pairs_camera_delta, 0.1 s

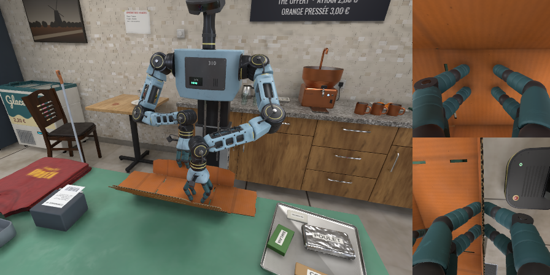R -99 126 967, -7 96 26, 26 -24 94, 0, tips 19 -6 131, 19 8 131, -19 8 131, -19 -5 130. L -33 235 853, -2 91 41, -96 -13 23, 31, tips 19 23 131, 19 -23 131, -19 -23 131, -19 23 131. Base. Camera 1364, 2 -91 -41

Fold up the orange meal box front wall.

R: position x=-8 y=+13 z=-30 rotation rx=+19.7 ry=+2.7 rz=-5.3 thumb thumb_x=+0 thumb_y=+12 thumb_z=-6 index index_x=+0 index_y=-21 index_z=-11 middle middle_x=+0 middle_y=-21 middle_z=-11 ring ring_x=+0 ring_y=+15 ring_z=-8 | L: position x=+2 y=+5 z=+3 rotation rx=+0.2 ry=+0.2 rz=-0.1 grip=-1 thumb thumb_x=+0 thumb_y=-1 thumb_z=+0 index index_x=+0 index_y=+0 index_z=-1 middle middle_x=+0 middle_y=-3 middle_z=+1 ring ring_x=+0 ring_y=+3 ring_z=+1 | base forward=+0 left=+0 turn_left=+0.0
